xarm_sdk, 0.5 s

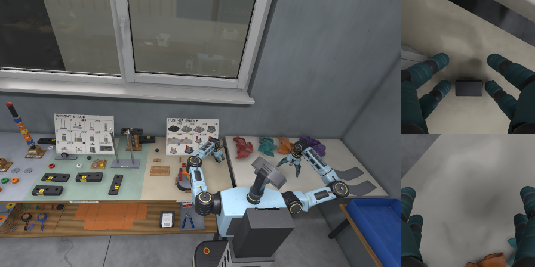R 378 -382 207, -1 0 -100, 65 76 -1, 112, tips 19 -66 131, 19 66 131, -19 66 131, -19 -66 131. L 638 37 26, 17 -33 -93, -89 -45 0, 41, tips 18 28 131, 19 -29 131, -19 -29 131, -19 29 131. Base. Camera -508 393 1236, 76 -12 -64, -7 -99 10
right.set_servo_cartesian([378.1, -381.9, 206.8, -179.7, -0.2, 139.8])
right.set_gripper_position(850)
right.move_thumb(18.6, -65.9, 131.1)
right.move_index(18.6, 65.8, 131.2)
right.move_middle(-18.6, 65.8, 131.2)
right.move_ring(-18.6, -65.8, 131.2)
left.set_servo_cartesian([637.5, 36.9, 25.9, -180.0, -21.9, -63.5])
left.set_gripper_position(312)
left.move_thumb(18.5, 28.4, 130.7)
left.move_index(18.6, -28.8, 130.8)
left.move_middle(-18.6, -29.1, 131.0)
left.move_ring(-18.6, 29.0, 130.8)
base.move(0.0, 0.0, 0.0)

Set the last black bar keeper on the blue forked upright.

right.set_servo_cartesian([378.2, -382.1, 206.6, -179.7, -0.2, 139.8])
right.move_thumb(18.6, -65.8, 131.2)
right.move_index(18.6, 65.7, 131.2)
right.move_middle(-18.6, 65.7, 131.2)
right.move_ring(-18.6, -65.7, 131.2)
left.set_servo_cartesian([636.9, 37.2, 25.2, -180.0, -21.9, -63.5])
left.set_gripper_position(130)
left.move_thumb(18.5, 17.8, 130.3)
left.move_index(18.6, -17.2, 130.4)
left.move_middle(-18.6, -16.6, 131.0)
left.move_ring(-18.6, 17.6, 130.8)
base.move(0.0, 0.1, 0.0)
